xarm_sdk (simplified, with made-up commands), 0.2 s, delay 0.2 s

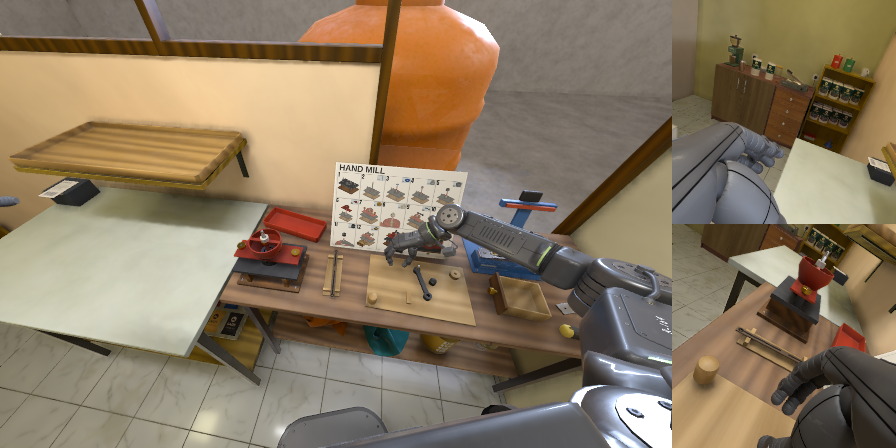R 486 -254 102, -15 13 -98, 39 92 6, 26, tips 13 20 104, 20 58 105, 5 58 105, -9 34 56, -18 33 50. L 398 420 482, 79 25 -56, 30 -95 0, 81, tips 13 10 103, 18 -89 104, 3 -89 105, -11 -90 102, -24 -88 86. Base. Head -9 46. Camera 132 -12 668, 69 -10 -72, -15 -99 0
right.set_servo_cartesian([486.1, -254.0, 102.2, 176.6, -11.1, 157.7])
right.set_gripper_position(272)
right.move_thumb(12.6, 20.0, 104.1)
right.move_index(19.7, 58.5, 105.1)
right.move_middle(5.4, 58.4, 105.2)
right.move_ring(-8.5, 34.0, 55.8)
right.move_little(-18.3, 33.3, 50.3)
left.set_servo_cartesian([398.3, 419.8, 481.7, 180.0, -56.0, 17.5])
left.set_gripper_position(850)
left.move_thumb(12.6, 10.3, 103.3)
left.move_index(17.8, -89.0, 104.3)
left.move_middle(3.3, -89.5, 105.3)
left.move_ring(-10.6, -90.1, 102.1)
left.move_little(-23.6, -87.9, 85.7)
base.move(0.0, 0.0, 0.0)
head.move(-8.6, 45.8)

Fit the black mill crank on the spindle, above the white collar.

right.set_servo_cartesian([477.2, -351.6, 60.8, 179.5, -4.8, 175.3])
right.set_gripper_position(275)
right.move_thumb(12.7, 20.0, 104.4)
right.move_index(19.8, 58.1, 105.2)
right.move_middle(5.4, 58.6, 105.2)
right.move_ring(-8.6, 33.6, 55.5)
right.move_little(-18.2, 33.3, 50.4)
left.set_servo_cartesian([398.3, 419.7, 481.8, 179.9, -56.0, 17.6])
base.move(0.0, 0.1, 0.0)
